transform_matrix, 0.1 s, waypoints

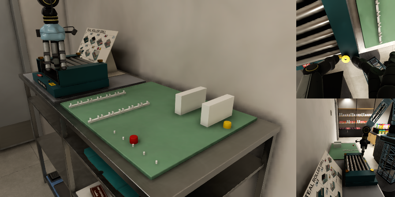R 595 25 164, 3 3 -100, -66 -75 -4, 36, tips 0 -31 175, 30 125 157, 0 28 178, -30 121 160. Base. Camera -88 -853 384, 81 47 -36, 50 -86 0
matrix: 0.752 -0.658 0.027 0.595 -0.659 -0.752 0.032 0.025 -0.001 -0.042 -0.999 0.164; gripper: 0.036; thumb: 0.000 -0.031 0.175; index: 0.030 0.125 0.157; middle: 0.000 0.028 0.178; ring: -0.030 0.121 0.160
base: 0.000 0.000 0.000

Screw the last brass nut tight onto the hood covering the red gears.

matrix: 0.749 -0.662 0.031 0.597 -0.662 -0.748 0.036 0.024 0.000 -0.047 -0.999 0.161; gripper: 0.038; index: 0.030 0.124 0.157; middle: 0.000 0.030 0.179; ring: -0.030 0.126 0.156
